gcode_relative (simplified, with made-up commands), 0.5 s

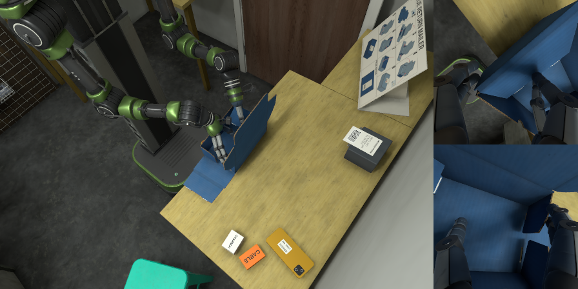R 574 -21 867, 67 -8 -74, 32 -87 38, 126, tips 0 -75 145, 12 74 147, -12 74 147. L 509 124 877, 16 -2 -99, 75 -65 13, 87, tips 0 53 145, 12 -51 147, -12 -51 146. Base. Camera 1025 -412 1913, -42 30 -86, 75 64 -14

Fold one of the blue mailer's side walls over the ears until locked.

T2 G91 G1 X24.7 Y1.7 Z-1.3 A12.0 B-7.1 C-8.6 S72.0
T2 M100 (thumb) 0.0 -7.1 0.2
T2 M100 (index) 0.0 7.3 -0.1
T2 M100 (middle) 0.0 -2.3 0.0
